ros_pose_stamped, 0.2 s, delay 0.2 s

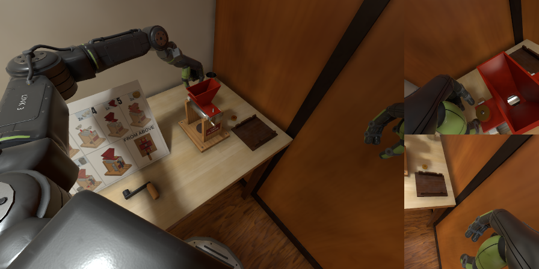R 453 -230 1091, -17 -5 -98, 95 25 -18, 28, tips 15 25 124, 24 68 125, 7 69 125, -10 40 66, -21 39 59. L 593 298 985, -8 -14 -99, -86 50 0, 13, tips 11 -28 124, 15 -68 125, 6 -43 74, -10 -40 66, -22 -39 59. Base. Head 25 52. Camera 91 32 1412, 56 26 -79, 42 -91 0
right_pose: {position: {x: 0.4534, y: -0.2295, z: 1.0908}, orientation: {x: -0.610, y: -0.788, z: 0.073, w: 0.052}}
right_gripper: {position: 0.0281}
right_thumb: {thumb_x: 0.0146, thumb_y: 0.0252, thumb_z: 0.1244}
right_index: {index_x: 0.0240, index_y: 0.0678, index_z: 0.1255}
right_middle: {middle_x: 0.0067, middle_y: 0.0687, middle_z: 0.1254}
right_ring: {ring_x: -0.0097, ring_y: 0.0400, ring_z: 0.0657}
right_little: {little_x: -0.0214, little_y: 0.0390, little_z: 0.0593}
left_pose: {position: {x: 0.5932, y: 0.2983, z: 0.9847}, orientation: {x: 0.497, y: -0.864, z: 0.041, w: 0.072}}
left_gripper: {position: 0.0130}
left_thumb: {thumb_x: 0.0111, thumb_y: -0.0278, thumb_z: 0.1238}
left_index: {index_x: 0.0150, index_y: -0.0683, index_z: 0.1250}
left_middle: {middle_x: 0.0065, middle_y: -0.0433, middle_z: 0.0740}
left_ring: {ring_x: -0.0097, ring_y: -0.0403, ring_z: 0.0658}
left_little: {little_x: -0.0216, little_y: -0.0388, little_z: 0.0592}
base: {forward: 0.0000, left: 0.0000, turn_left: 0.000}
head: {pan: 0.436, tilt: 0.906}

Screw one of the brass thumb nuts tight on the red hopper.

right_pose: {position: {x: 0.4529, y: -0.2286, z: 1.0913}, orientation: {x: -0.610, y: -0.788, z: 0.073, w: 0.052}}
right_gripper: {position: 0.0283}
right_thumb: {thumb_x: 0.0147, thumb_y: 0.0252, thumb_z: 0.1245}
right_middle: {middle_x: 0.0066, middle_y: 0.0689, middle_z: 0.1250}
right_ring: {ring_x: -0.0097, ring_y: 0.0402, ring_z: 0.0651}
right_little: {little_x: -0.0215, little_y: 0.0389, little_z: 0.0593}
left_pose: {position: {x: 0.5645, y: 0.2966, z: 0.9841}, orientation: {x: 0.497, y: -0.864, z: 0.040, w: 0.071}}
left_gripper: {position: 0.0151}
left_thumb: {thumb_x: 0.0141, thumb_y: -0.0257, thumb_z: 0.1243}
left_index: {index_x: 0.0146, index_y: -0.0682, index_z: 0.1250}
left_middle: {middle_x: 0.0064, middle_y: -0.0433, middle_z: 0.0734}
left_ring: {ring_x: -0.0098, ring_y: -0.0408, ring_z: 0.0662}
left_little: {little_x: -0.0212, little_y: -0.0388, little_z: 0.0586}
base: {forward: 0.0003, left: 0.0000, turn_left: 0.000}
